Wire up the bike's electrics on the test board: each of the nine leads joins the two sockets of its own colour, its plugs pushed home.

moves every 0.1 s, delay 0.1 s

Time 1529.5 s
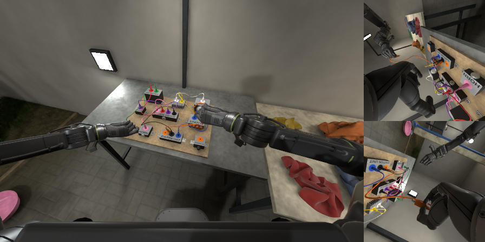C551 R518581335486534593401496487001t515529590i515548591m505537552r491536547l482535543e615570276 L436611337516548586402500519032t513491591i513430592m505464562r492467555l482467550e371553247 E500550

R446455505501495500500 L436479510499484500500e496518462
R445457504500494501500 L440482510499484500500
R445458503500494501500 L446484509499485501500
R447456502501494501500 L459487507499487501500
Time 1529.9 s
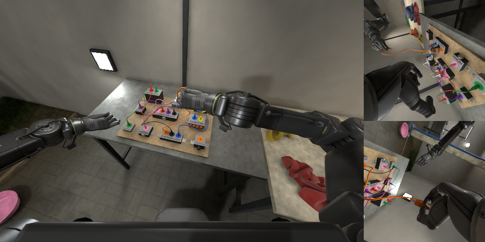C551 R500567337481534592402496481001t515529590i515548591m505537552r491536547l482535543e601565293 L416605341502549587400501502032t513491591i513430592m505464562r492467555l482467550e371559236 E500550

R450453501501494500500 L472490505499489501500
R458447499501494500500 L484493503500492500500
R466441499500494501500
R476436498500494501500e480472510 Le499494502
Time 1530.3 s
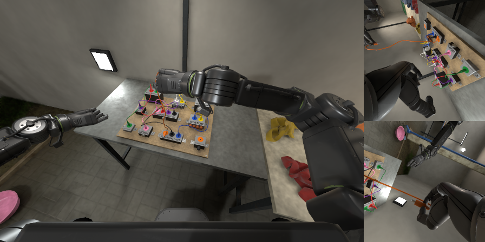C551 R483552338475533591403496475001t515529590i515548591m505537552r491536547l482535543e587554304 L406602343491550586401500490032t513491591i513430592m505464562r492467555l482467550e371559234 E500550

R485433498e482453505
R493431498501496500500e488449499
R499429498
R503433498501498501500
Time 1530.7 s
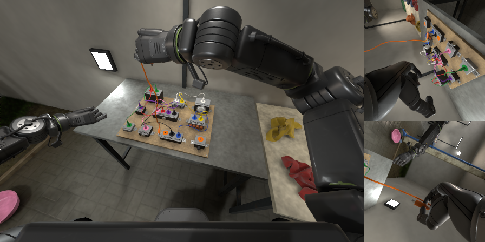C551 R478530338470533589405496470001t515529590i515548591m505537552r491536547l482535543e582538304 L405601343491550586401500489032t513491591i513430592m505464562r492467555l482467550e371557234 E500550

R505439498
R506447498500499501500
R507455499
R506465498
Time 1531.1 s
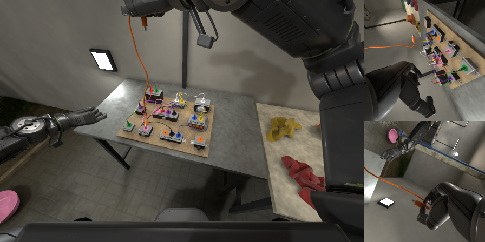C551 R479510338469533589405495468001t515529590i515548591m505537552r491536547l482535543e580528303 L405601343491550586401500489032t513491591i513430592m505464562r492467555l482467550e371557234 E500550

R505473498
R504483498
hold
hold
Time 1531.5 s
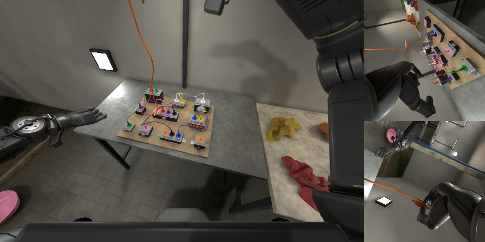C551 R480502338468533589405495468001t515529590i515548591m505537552r491536547l482535543e579525302 L405601343491550586401500489032t513491591i513430592m505464562r492467555l482467550e371557234 E500550

hold
hold
hold
hold
